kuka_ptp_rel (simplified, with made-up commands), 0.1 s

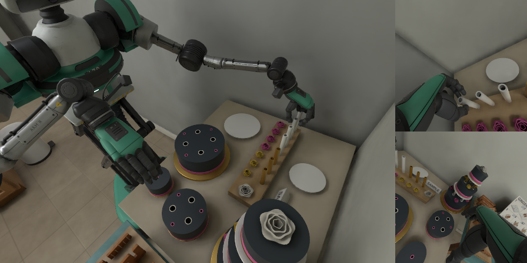R joints 59 45 -51 126 41 -97 60, 462 -122 277, 0 0 -100, 100 0 0, 96, tips 15 -12 123, 21 106 124, 4 106 125, -13 107 122, -28 104 102. L joints 60 23 -17 41 21 -59 11, 705 387 136, -1 0 -100, -96 -27 1, 22, tips 15 -28 124, 24 -65 126, 6 -66 125, -10 -40 66, -21 -39 60. Torso joints 282. Base. Camera 796 -237 678, -49 50 -71, 78 62 -11

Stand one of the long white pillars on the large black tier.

R: PTP_REL {A1 0.00, A2 -0.01, A3 0.00, A4 -0.05, A5 0.00, A6 0.03, A7 -0.03}
L: PTP_REL {A1 0.08, A2 -0.05, A3 -0.02, A4 -0.17, A5 -0.01, A6 0.07, A7 -0.03}
L: GRIP(13.8)
L: SET_thumb({thumb_x 0.1, thumb_y -1.0, thumb_z 0.0})
L: SET_index({index_x 0.0, index_y 1.6, index_z 0.1})
L: SET_middle({middle_x 1.0, middle_y 1.4, middle_z 0.0})
